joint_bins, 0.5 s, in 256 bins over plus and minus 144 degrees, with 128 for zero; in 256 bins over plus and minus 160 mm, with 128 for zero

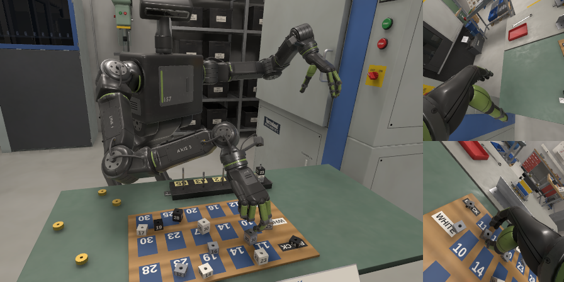R joints 44 21 -41 92 16 -89 49, 581 -150 71, 0 1 -100, 98 -20 0, 34, tips 15 23 124, 24 71 125, 6 72 125, -10 40 66, -21 39 60. L joints 93 65 -63 104 76 -89 35, 501 330 336, 0 0 -100, -100 0 0, 96, tips 15 12 123, 21 -106 124, 4 -106 125, -13 -107 122, -28 -104 102. Torso joints 352. Base. Camera 880 -625 480, -65 68 -34, 72 69 3

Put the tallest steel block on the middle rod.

128 128 128 127 128 129 128 92 128 128 128 128 128 128 128 128 128 128 128 128 128 128 128 128 128 128 128 128 128 128 255 128 128 128 128 128 128 128 128 128 128 128 128 128 128 128 128 128 128 128
